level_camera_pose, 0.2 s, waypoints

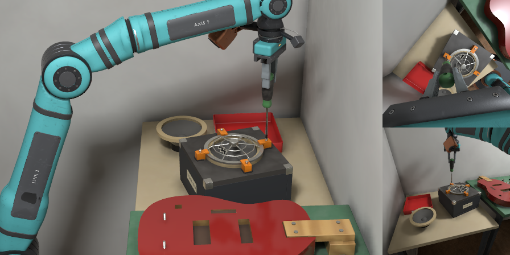R 199 707 1584, 0 100 0, -49 0 -87, 31. Base. Camera 1814, -1 47 88, 100 2 0
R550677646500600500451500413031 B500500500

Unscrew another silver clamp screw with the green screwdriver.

R550677646500600500484500401000
